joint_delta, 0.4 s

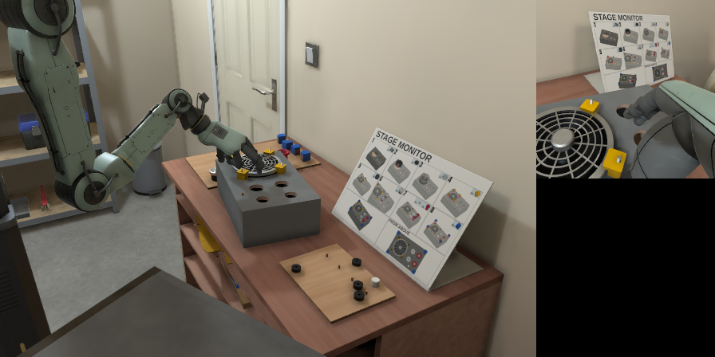R joints -19 -3 121 -34 -88 82, 554 52 178, 38 19 -91, 47 -88 1, 115, tips 19 -12 147, 31 123 150, 8 125 150, -13 49 80. Torso joints 794. Base. Camera -69 -1046 747, 49 75 -45, 83 -56 -2

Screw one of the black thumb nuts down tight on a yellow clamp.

R583498522542509418486t500512502i500493500m500493500r500500499 B500500500
